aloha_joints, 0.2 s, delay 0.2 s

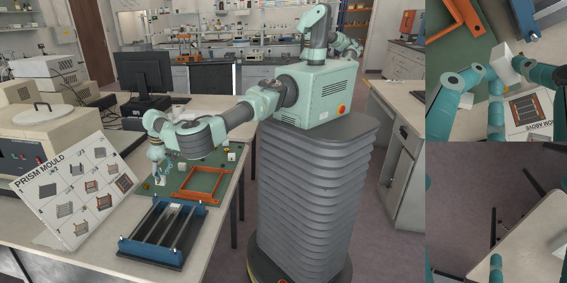R joints 107 66 -65 134 -114 147 154, 284 -299 373, 0 0 -100, 72 70 0, 142, tips 0 -82 147, 71 41 147, -71 41 147. L joints 107 108 -113 111 -130 99 108, 257 593 127, 6 4 -100, -69 73 -1, 11, tips 0 27 146, 5 -4 146, -6 -3 145. Torso joints 351. Base. Camera -598 861 692, 76 -47 -44, -55 -84 -6
[1.867, 1.877, -1.972, 1.930, -2.275, 1.729, 1.879, 0.08, 0.000, 0.027, 0.146, 0.005, -0.004, 0.146, -0.006, -0.003, 0.145, 1.866, 1.151, -1.131, 2.345, -1.988, 2.568, 2.680, 1.00, 0.000, -0.082, 0.147, 0.071, 0.041, 0.147, -0.071, 0.041, 0.147, 0.351, 0.000, 0.000, 0.000]

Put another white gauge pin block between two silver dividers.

[1.817, 2.102, -1.909, 1.918, -2.290, 1.700, 1.598, 0.07, 0.000, 0.012, 0.140, -0.011, 0.006, 0.133, 0.011, 0.007, 0.133, 1.867, 1.150, -1.133, 2.342, -1.991, 2.569, 2.677, 1.00, 0.000, -0.082, 0.147, 0.071, 0.041, 0.147, -0.071, 0.041, 0.147, 0.351, 0.000, 0.000, 0.000]
